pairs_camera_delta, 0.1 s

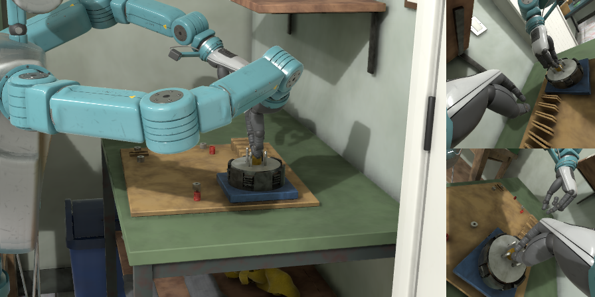R 69 3 1569, -1 95 30, -23 -30 93, 0, tips 15 36 125, 17 53 124, 6 43 74. L 44 -103 1718, 22 96 16, -83 10 54, 1, tips 16 -35 124, 16 -59 125, 7 -43 74. Base. Camera 561, 1 -96 -29

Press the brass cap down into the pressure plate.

R: position x=+1 y=+17 z=+4 rotation rx=-0.8 ry=-0.2 rz=+0.3 grip=+1 thumb thumb_x=+0 thumb_y=+0 thumb_z=+0 index index_x=-1 index_y=+7 index_z=+2 middle middle_x=+0 middle_y=+0 middle_z=+0 | L: position x=+1 y=+1 z=+0 rotation rx=+0.0 ry=+0.0 rz=+0.1 grip=+1 thumb thumb_x=+0 thumb_y=+1 thumb_z=+0 index index_x=+0 index_y=+0 index_z=+0 middle middle_x=+0 middle_y=+0 middle_z=+0 | base forward=+0 left=+0 turn_left=+0.0
